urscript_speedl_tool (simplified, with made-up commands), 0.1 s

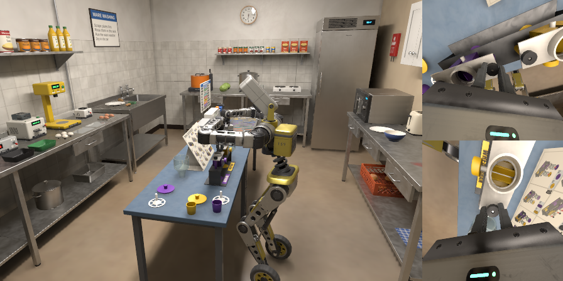R 99 682 2026, 1 100 -1, -97 0 -25, 24. L 49 682 1824, 0 100 0, 73 -1 68, 24. Base. Camera 875, -1 32 95, 100 2 0

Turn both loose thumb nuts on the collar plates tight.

right: speedl(in_tool([0.000, 0.000, 0.000, 0.00, -0.01, 2.19]), a=5)
right: rq_move(255)
left: speedl(in_tool([0.000, 0.000, 0.000, 0.00, -0.04, 2.21]), a=5)
left: rq_move(255)
set_base([0.000, 0.000, 0.00])
